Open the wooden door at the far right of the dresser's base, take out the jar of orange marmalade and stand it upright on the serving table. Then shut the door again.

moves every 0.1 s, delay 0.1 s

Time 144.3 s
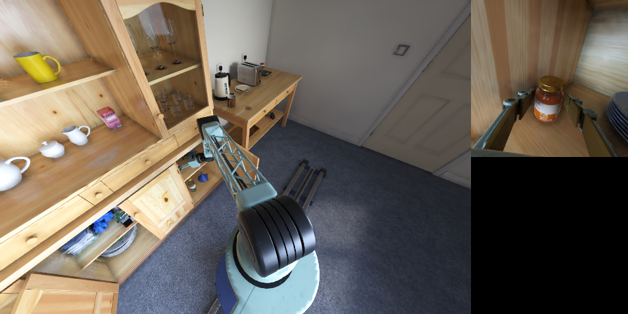C548 R364770473406534499499500600083e461634429

R500499500500500500460
R500500500500500500460
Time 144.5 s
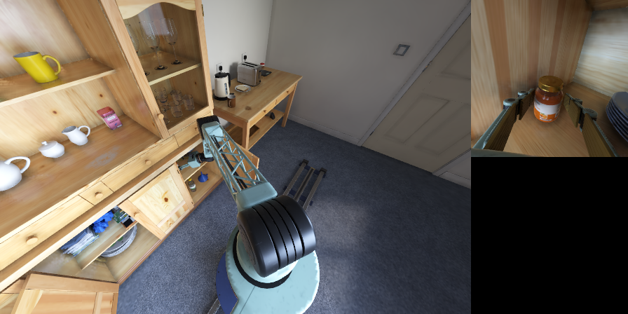C548 R364770473406534499499500600083e461634429

R500500500501500500460
R500500500501500500490
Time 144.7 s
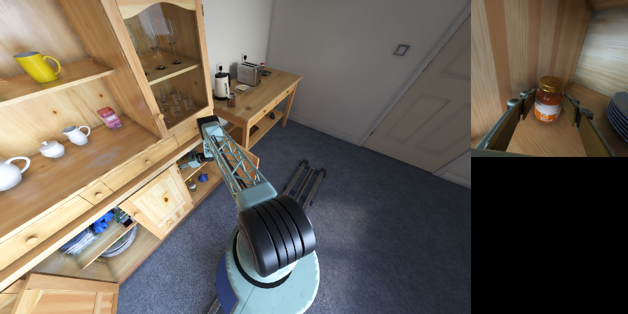C548 R364770473406534499499500600071e461634429

R500500501500500500490
R500500501500500500490
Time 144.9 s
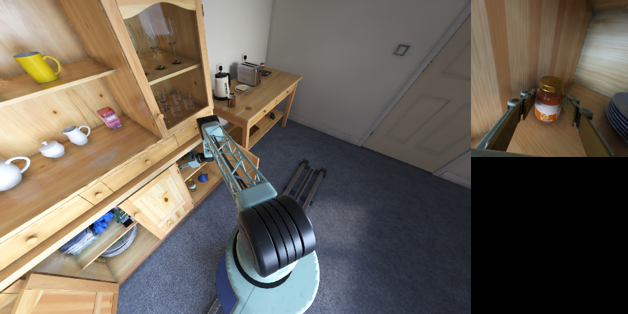C548 R364770473406534499499499600071e461633429

hold
hold
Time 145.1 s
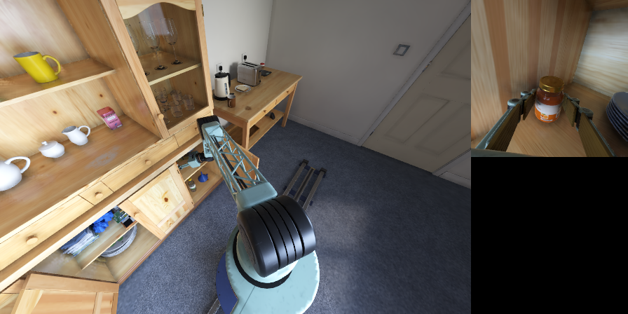C548 R364770473406534498498500600071e461634429

R500500500
hold
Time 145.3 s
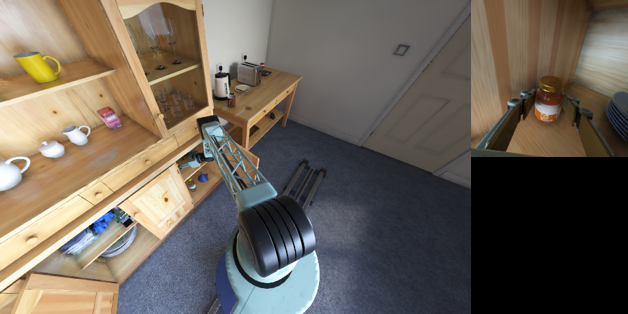C548 R364770473406534499499500600071e461633429

hold
R504494499500501500500
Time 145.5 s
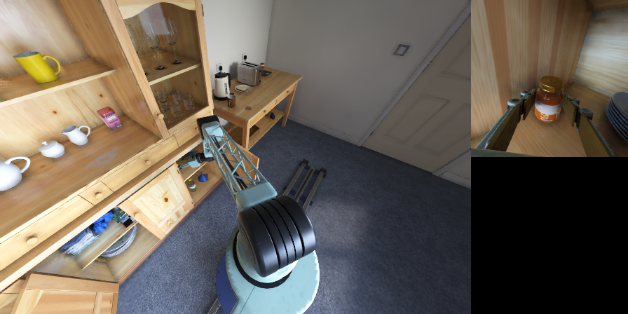C548 R364770473406534499499500600071e461634429

R510488499500503500500
R517483497500504500500
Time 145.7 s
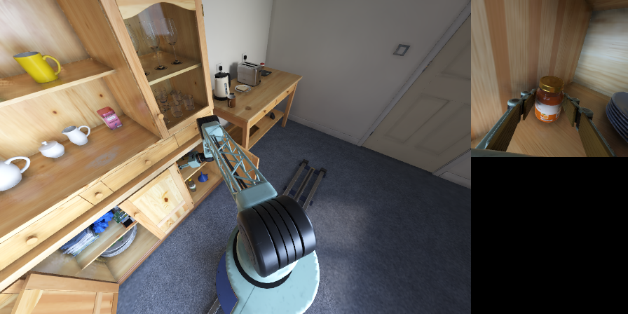C548 R364770473406534499499500600071e461633429

R524482493500504500500
R532484489500505500500
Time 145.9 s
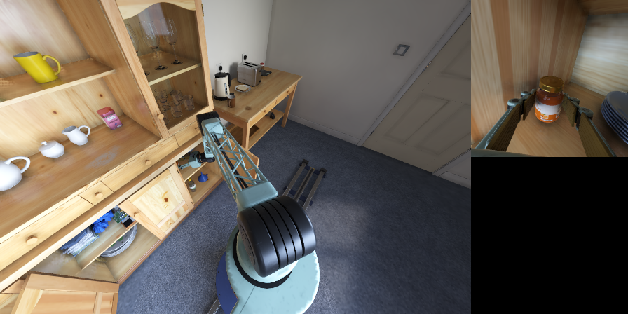C548 R368767473406535504504499600071e462627431

R539485487499506501500
R541487486499506501500
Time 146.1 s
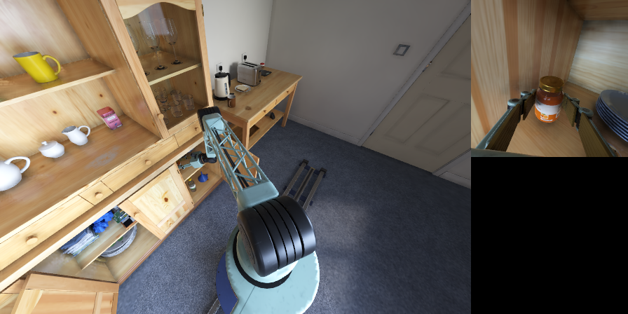C548 R374763471407535509509498600071e464620433

R542485486499507501500
R543483485499507501500
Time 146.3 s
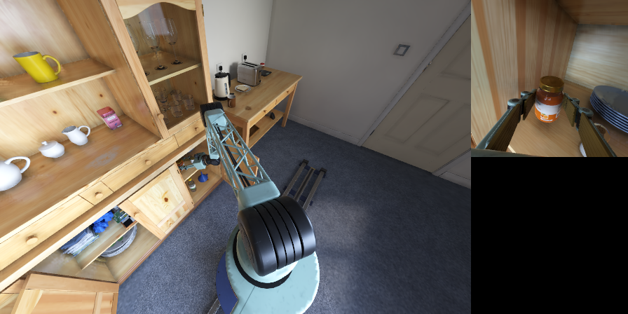C548 R383761468407535514515499599071e468615435

R546481484499508501500
R547480483499508501500
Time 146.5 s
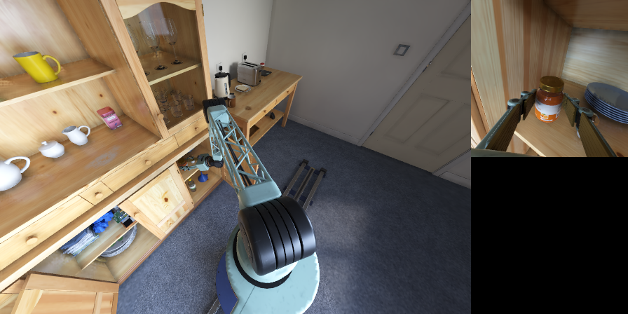C548 R392758465409535521522499598071e472610436

R548478482500508501500
R548476482500508502500
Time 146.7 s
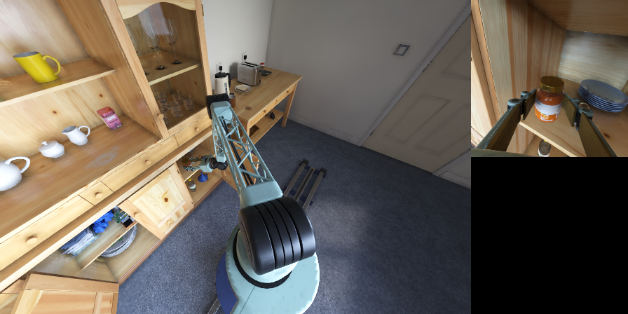C548 R401754461411536527529499596071e477606438

R548474484499509502500
R548471488499508502500
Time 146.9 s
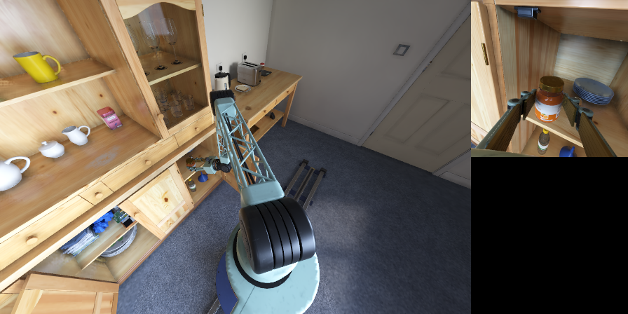C548 R411749457413536533535498594071e483601440

R547468492500507502500
R545464498500506502500
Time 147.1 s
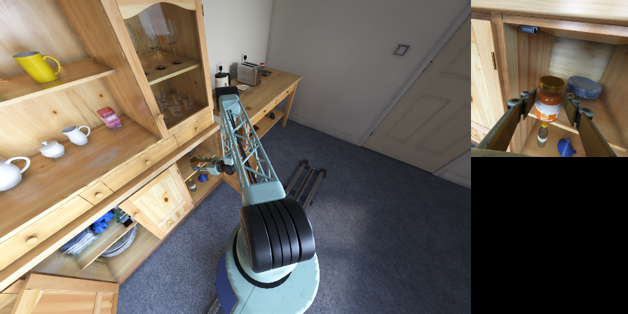C548 R421744454415536540542499591071e489597441

R542462502500505502500
R539459507500504501500
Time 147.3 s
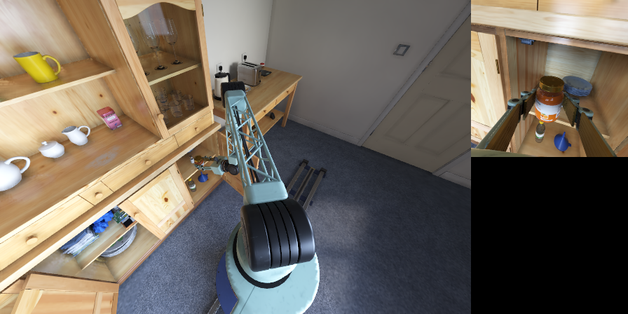C548 R431737453417535544547499588071e497592442

R537457512
R535455516500502501500
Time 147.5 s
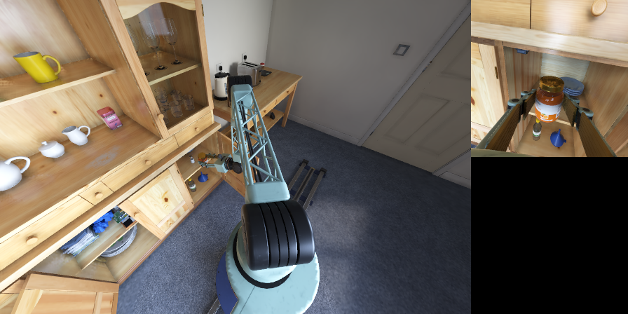C548 R439729454419536547550499587071e505584443

R534454518
R532454518501501502500
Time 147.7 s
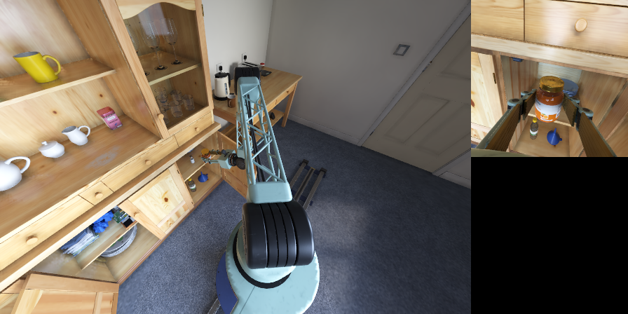C548 R446720457420536548551500586071e513574442

R532454518501501502500
R533455519501502501500
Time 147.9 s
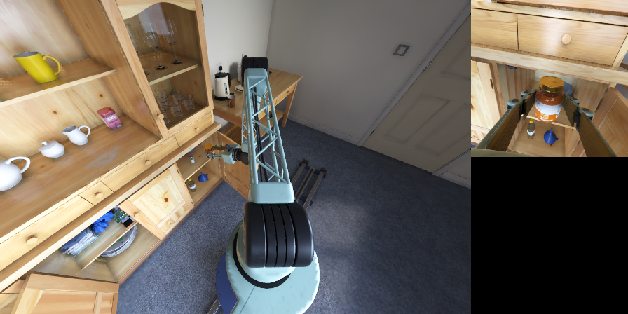C548 R453711461420536548552500586071e521564441

R533455520501503501500
R532457523501503501500
